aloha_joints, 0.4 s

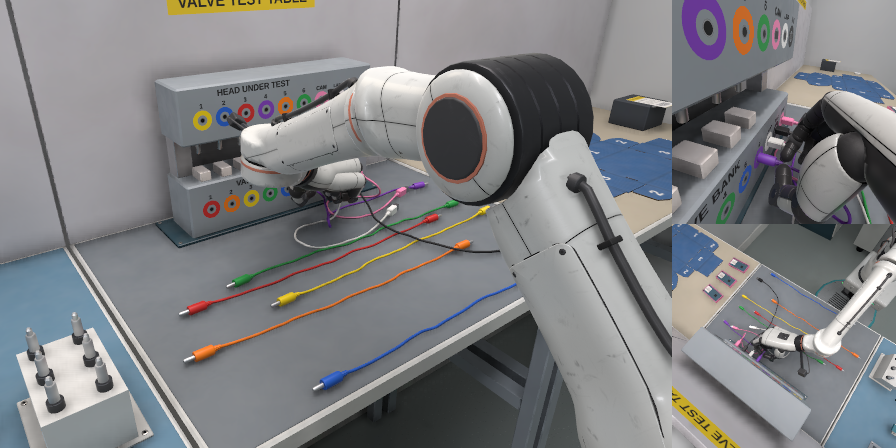R joints -3 38 77 -88 59 120, 876 -128 897, 56 -16 -81, 12 -95 28, 0, tips 24 53 154, 26 79 156, 9 62 103, -14 57 92, -31 56 83. Torso joints 357. Base. Camera 36 313 1312, 77 -45 -45, -50 -87 1
[-0.055, 0.666, 1.342, -1.536, 1.021, 2.095, 0.00, 0.024, 0.053, 0.154, 0.026, 0.079, 0.156, 0.009, 0.062, 0.103, -0.014, 0.057, 0.092, -0.031, 0.056, 0.083, 0.357, 0.000, 0.000, 0.000]

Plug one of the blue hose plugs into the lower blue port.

[-0.053, 0.584, 1.417, -1.532, 1.023, 2.085, 0.07, 0.024, 0.045, 0.155, 0.025, 0.088, 0.157, 0.009, 0.062, 0.105, -0.014, 0.057, 0.094, -0.030, 0.055, 0.085, 0.357, 0.000, 0.000, 0.000]
